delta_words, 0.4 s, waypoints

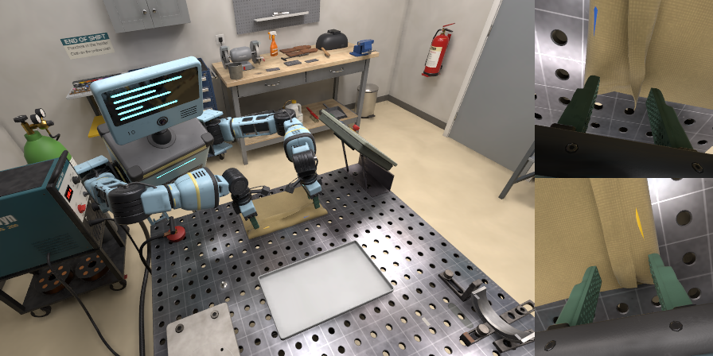R -109 752 682, 19 98 6, 32 -1 -95, 50. L 126 752 769, 20 98 6, -31 1 95, 50. Base. Camera 807, -5 63 78, 100 8 0

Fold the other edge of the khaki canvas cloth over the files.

R left 23 down 21 near 6 tipaway 0 L right 27 down 23 away 12 tipleft 1 B500500500
